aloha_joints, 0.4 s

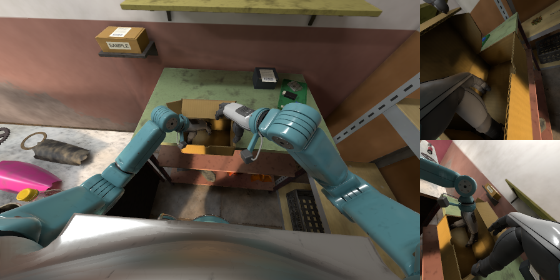R joints 40 24 -45 136 23 -86 29, 423 -32 979, 23 16 -96, 77 58 28, 81, tips 15 -1 125, 21 94 126, 4 95 125. L joints 29 17 -32 102 34 -73 -12, 486 74 815, 2 -1 -100, -67 74 -2, 93, tips 15 9 123, 21 -97 126, 4 -100 124. Torso joints 298. Base. Head 4 57. Camera 139 4 1340, 54 4 -84, 7 -100 0
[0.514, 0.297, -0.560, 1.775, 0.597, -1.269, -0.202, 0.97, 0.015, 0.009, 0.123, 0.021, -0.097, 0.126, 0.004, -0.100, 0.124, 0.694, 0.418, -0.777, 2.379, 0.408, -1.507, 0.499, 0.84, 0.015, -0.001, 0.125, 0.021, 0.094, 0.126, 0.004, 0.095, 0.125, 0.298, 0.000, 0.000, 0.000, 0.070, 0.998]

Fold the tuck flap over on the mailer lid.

[0.498, 0.300, -0.563, 1.750, 0.599, -1.243, -0.219, 0.81, 0.015, 0.003, 0.124, 0.021, -0.097, 0.125, 0.004, -0.098, 0.125, 0.699, 0.436, -0.770, 2.336, 0.509, -1.496, 0.451, 0.83, 0.015, 0.000, 0.125, 0.021, 0.094, 0.126, 0.004, 0.094, 0.126, 0.297, 0.000, 0.000, 0.000, 0.070, 0.998]
